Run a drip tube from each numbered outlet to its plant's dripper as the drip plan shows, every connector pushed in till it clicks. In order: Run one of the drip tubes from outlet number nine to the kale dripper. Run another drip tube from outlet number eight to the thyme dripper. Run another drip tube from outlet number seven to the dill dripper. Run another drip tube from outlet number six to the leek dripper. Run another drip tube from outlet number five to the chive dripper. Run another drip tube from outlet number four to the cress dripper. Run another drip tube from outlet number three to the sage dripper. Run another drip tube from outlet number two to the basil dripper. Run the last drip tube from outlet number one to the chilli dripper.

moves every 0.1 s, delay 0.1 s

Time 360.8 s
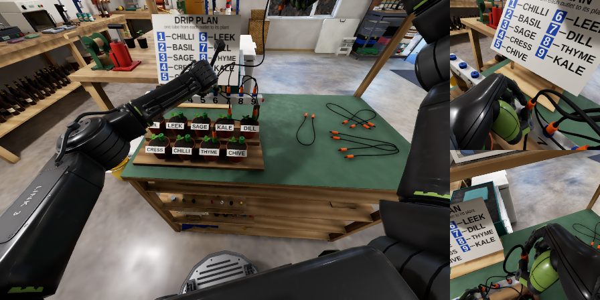C548 R540513392443577530561516577002t519533607i520556608m506545563r490543556l478542551e587518306 L490576400546571554576500435001t518465606i519444608m507455563r490457556l478458551e436556302

L501498500t500501500i500499500e504492502
L503497501t500503500i500497500e507494501
Rt502506497 L505497502t500505502i500495500e510493501
L504496502t500507502i499492500m500501504r500502502l500501501e508493500
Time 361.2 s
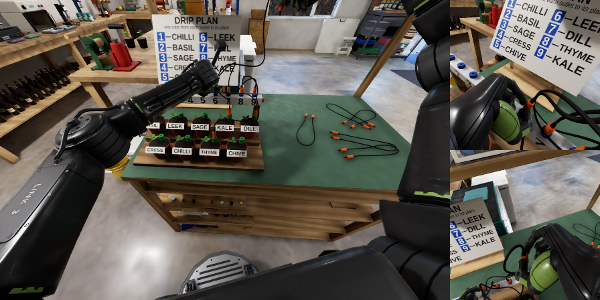C548 R540514392443577530562516577002t520533607i520556608m506545563r490543556l478542551e587518306 L491576401546571554576500435005t518468607i519441608m507455563r490457556l478458551e438553302

Lt500504500m500501507r500502506l501502505
Lt500501499m500501507r500500505l500501503
Lm500500506r500500503l501501505
L499498499m500500504r500500502l501501504
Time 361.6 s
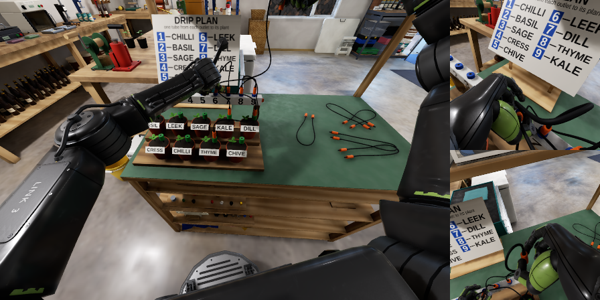C548 R540514392443577530561516577002t521533607i520556608m506545563r490543556l478542551e587518306 L492575402546571554576500435011t518472607i518435608m507457570r490459561l478459555e438552302

Lr500500502
Lr500500502l500500502
Lm500500501r500500502l500500501
Lr500500502
